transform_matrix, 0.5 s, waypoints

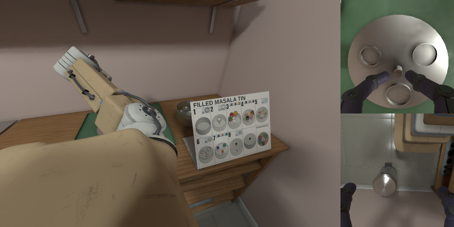R 273 -211 126, 0 0 -100, 0 100 0, 126, tips 0 -74 146, 0 74 147. L -170 722 37, 0 0 -100, -47 -88 0, 24, tips 0 21 146, 0 -20 147. Base. Head 75 35. Camera 43 87 501, 22 78 -58, 96 -27 0
right matrix: -1.000 0.001 -0.002 0.273 0.001 1.000 0.000 -0.211 0.002 0.000 -1.000 0.126; gripper: 0.126; thumb: 0.000 -0.074 0.146; index: 0.000 0.074 0.147
left matrix: 0.884 -0.468 0.005 -0.170 -0.468 -0.884 -0.001 0.722 0.005 -0.001 -1.000 0.037; gripper: 0.024; thumb: 0.000 0.021 0.146; index: 0.000 -0.020 0.147
base: 0.000 0.000 0.000
head: 1.301 0.618

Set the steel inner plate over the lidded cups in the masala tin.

right matrix: -1.000 0.001 -0.002 0.273 0.001 1.000 0.001 -0.212 0.002 0.001 -1.000 0.125
left matrix: 0.884 -0.467 0.002 -0.170 -0.467 -0.884 0.001 0.722 0.002 -0.002 -1.000 0.026; gripper: 0.020; thumb: 0.000 0.019 0.146; index: 0.000 -0.016 0.146
head: 1.299 0.619
